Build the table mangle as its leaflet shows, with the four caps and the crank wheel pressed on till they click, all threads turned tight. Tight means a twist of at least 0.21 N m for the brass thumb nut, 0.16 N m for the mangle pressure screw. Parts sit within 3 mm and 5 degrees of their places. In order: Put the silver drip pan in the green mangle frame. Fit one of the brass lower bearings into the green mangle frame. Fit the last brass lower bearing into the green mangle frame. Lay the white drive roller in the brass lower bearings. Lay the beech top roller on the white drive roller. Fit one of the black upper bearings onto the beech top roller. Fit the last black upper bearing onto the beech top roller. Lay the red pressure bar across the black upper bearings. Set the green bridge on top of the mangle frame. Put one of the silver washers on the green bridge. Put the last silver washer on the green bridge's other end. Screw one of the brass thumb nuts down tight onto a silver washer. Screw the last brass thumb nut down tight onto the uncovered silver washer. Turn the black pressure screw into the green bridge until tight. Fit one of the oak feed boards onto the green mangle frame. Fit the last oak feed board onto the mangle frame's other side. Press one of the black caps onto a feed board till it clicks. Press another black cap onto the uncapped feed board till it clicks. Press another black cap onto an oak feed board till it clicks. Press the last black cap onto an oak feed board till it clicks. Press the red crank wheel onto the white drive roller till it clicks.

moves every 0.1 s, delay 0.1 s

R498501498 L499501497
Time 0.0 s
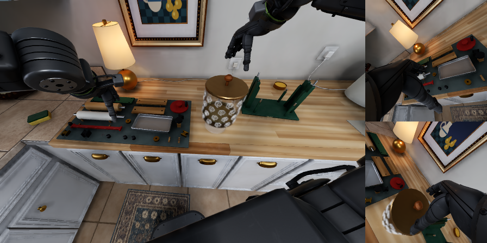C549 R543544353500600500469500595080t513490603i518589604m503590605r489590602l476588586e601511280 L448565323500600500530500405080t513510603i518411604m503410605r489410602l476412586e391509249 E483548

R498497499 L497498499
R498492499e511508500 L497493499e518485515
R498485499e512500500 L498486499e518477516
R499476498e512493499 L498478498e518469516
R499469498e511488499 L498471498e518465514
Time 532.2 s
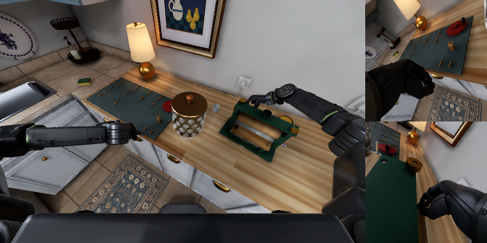C552 R596630376481598494461498592009t511528604i521551606m505548605r492536547l482535543e612568286 L442632329500600500536500407011t512475605i520451605m505451605r492464547l482465543e385561278 E500552

hold
hold
hold
hold
R500498498
R500496496
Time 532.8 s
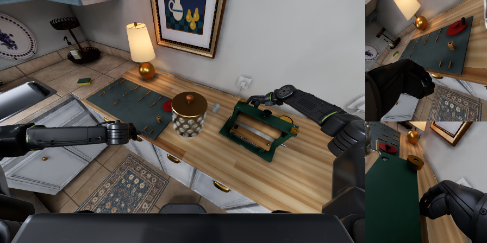C552 R596631376481598495461498592009t512527605i520551606m505547605r492536547l482535543e612568286 L442632329500600500536500407011t512475605i520451605m505451605r492464547l482465543e385561278 E500552

hold
hold
hold
hold
R498503499
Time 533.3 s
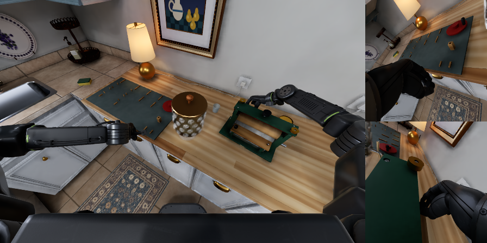C552 R597630376481598495461498592009t512527605i520551606m505547605r492536547l482535543e613568286 L442632329500600500536500407011t512475605i520451605m505451605r492464547l482465543e385561278 E500552

R496505500499500500500
R496505499
hold
hold
R499499499
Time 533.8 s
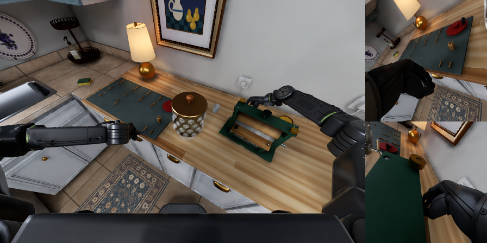C552 R596632376481598494461498592009t512527605i520551606m505547605r492536547l482535543e612569286 L442632329500600500536500407011t512475605i520451605m505451605r492464547l482465543e385561278 E500552

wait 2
R499500499 Lm501504498
R499502499501500499500
R499504499
R499505498
R499505498
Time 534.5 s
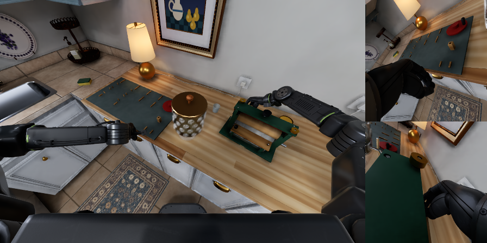C552 R596633376482598494461498592009t512527605i520551606m505547605r492536547l482535543e612569286 L442632329500600500536500407011t512475605i520451605m506451605r492464547l482465543e385561278 E500552

R499506498
R499506499
R499506499
R499505499
R499505498
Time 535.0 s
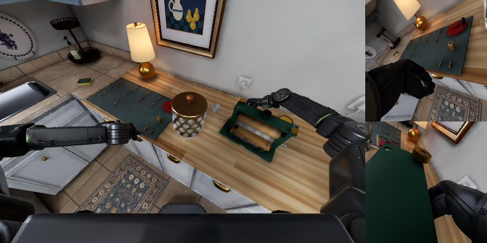C552 R595635376482598495461498592009t512527605i520551606m505547605r492536547l482535543e611571287 L442632329500600500536500407011t512475605i520451605m506451605r492464547l482465543e385561278 E500552

R499506499
R500499499
Ri498487495m501498499
hold
hold
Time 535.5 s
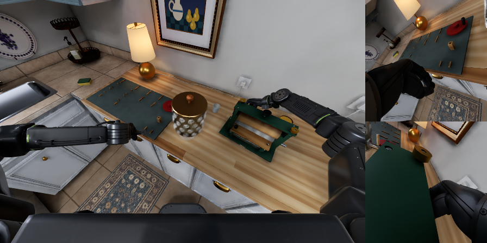C552 R595636376482598495461498592009t512527605i520551606m505547605r492536547l482535543e611571287 L442632329500600500536500407011t512475605i520451605m506451605r492464547l482465543e385561278 E500552

hold
hold
R499495498t503512497i498490497m500498500
R499492498
R499488499t503512496
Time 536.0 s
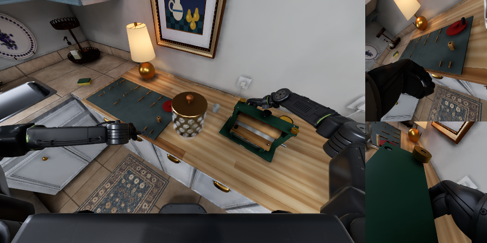C552 R595635376482598494461498592010t512527605i520551606m506548605r492536547l482535543e611571287 L442632329500600500536500407011t512475605i520451605m506451605r492464547l482465543e385561278 E500552

R499487499i498489496
R499490499
hold
hold
hold
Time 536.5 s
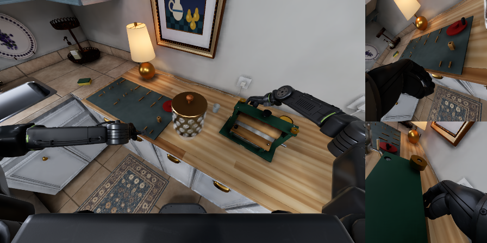C552 R595631376482598494461498592010t513527605i521551606m506547606r492536547l482535543e612569286 L442632329500600500536500407011t512475605i520451605m506451605r492464547l482465543e385561278 E500552

hold
R499500498
R499502498
R499504499
R498506499 Lt504482494i498512496m499504499
R498506499
R498506499
